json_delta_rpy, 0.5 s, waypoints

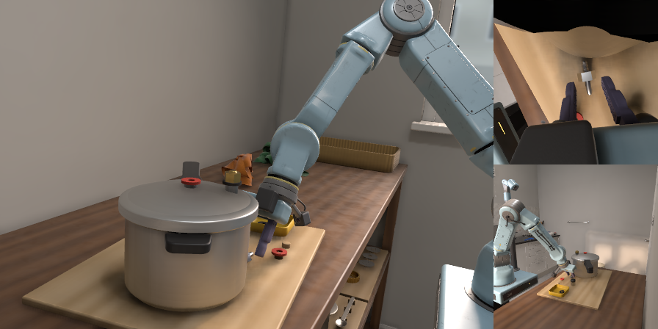R 475 201 43, 8 50 -86, 99 -15 1, 36. Camera 220 852 335, 40 -89 -21, -90 -42 8

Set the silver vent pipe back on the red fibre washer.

{"arm": {"position": {"x": 3.3, "y": 6.9, "z": -13.3}, "rotation": {"roll": 0.0, "pitch": 0.0, "yaw": -0.1}}}
